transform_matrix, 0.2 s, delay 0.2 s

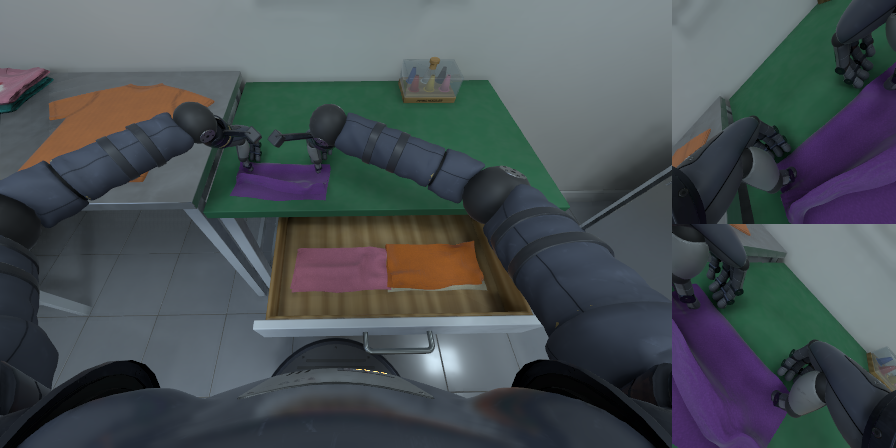R 627 52 776, 2 0 -100, 97 23 2, 23, tips 15 28 124, 21 66 125, 4 66 125, -12 67 122, -28 69 109. L 636 228 776, 2 0 -100, -98 20 -2, 23, tips 15 -28 125, 21 -66 125, 4 -66 125, -12 -67 122, -28 -69 109. Base. Head 0 57. Camera 118 0 1264, 54 0 -84, 0 -100 0
right matrix: -0.234 0.972 0.015 0.627 0.972 0.234 0.003 0.052 -0.001 0.015 -1.000 0.776; gripper: 0.023; thumb: 0.015 0.028 0.124; index: 0.021 0.066 0.125; middle: 0.004 0.066 0.125; ring: -0.012 0.067 0.122; little: -0.028 0.069 0.109
left matrix: -0.203 -0.979 0.015 0.636 -0.979 0.203 0.000 0.228 -0.003 -0.015 -1.000 0.776; gripper: 0.023; thumb: 0.015 -0.028 0.125; index: 0.021 -0.066 0.125; middle: 0.004 -0.066 0.125; ring: -0.012 -0.067 0.122; little: -0.028 -0.069 0.109
base: 0.000 0.000 0.000
head: -0.002 1.002

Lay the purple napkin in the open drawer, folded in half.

right matrix: -0.234 0.972 0.014 0.626 0.972 0.234 0.002 0.052 -0.001 0.014 -1.000 0.774; gripper: 0.011; thumb: 0.015 0.035 0.125; index: 0.021 0.060 0.125; middle: 0.004 0.059 0.125; ring: -0.012 0.058 0.122; little: -0.028 0.060 0.109
left matrix: -0.203 -0.979 0.015 0.634 -0.979 0.203 0.000 0.229 -0.003 -0.014 -1.000 0.772; gripper: 0.008; thumb: 0.015 -0.036 0.124; index: 0.021 -0.057 0.125; middle: 0.004 -0.058 0.125; ring: -0.012 -0.058 0.122; little: -0.028 -0.060 0.109
